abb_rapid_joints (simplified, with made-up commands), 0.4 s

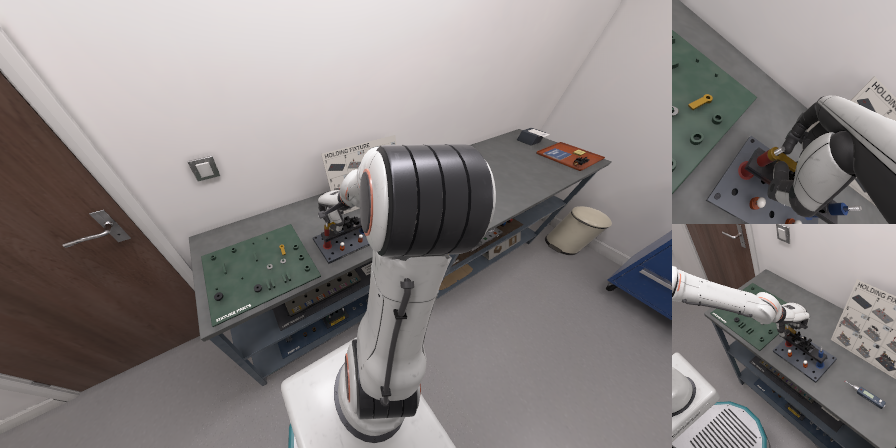R joints 26 5 124 39 25 -74, 567 -160 124, 1 -4 -100, 100 5 1, 6, tips 26 47 154, 26 84 157, 9 64 89, -15 61 79, -31 59 72. Torso joints 525. Base. Head -28 45. Camera 13 117 745, 63 -34 -70, -47 -88 0
MoveAbsJ [25.7,5.1,124.3,38.7,25.5,-73.8], v10, fine, tool0;
g_MoveTo 6.0;
Set_thumb [25.8,46.8,154.1];
Set_index [26.0,84.4,156.5];
Set_middle [9.2,63.8,89.3];
Set_ring [-14.7,60.8,79.1];
Set_little [-31.3,59.1,71.8];
Set_torso [525.4];
Set_base [0.0,0.0,0.0];
Set_head [-28.3,44.6];

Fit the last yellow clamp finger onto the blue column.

MoveAbsJ [25.8,4.5,123.9,37.0,26.3,-72.5], v20, fine, tool0;
g_MoveTo 10.9;
Set_thumb [24.7,44.2,154.0];
Set_index [25.0,89.1,156.7];
Set_middle [9.2,62.1,103.5];
Set_ring [-14.6,57.7,90.0];
Set_little [-30.2,56.0,80.4];
Set_base [0.1,0.2,0.0];
Set_head [-28.2,44.6];
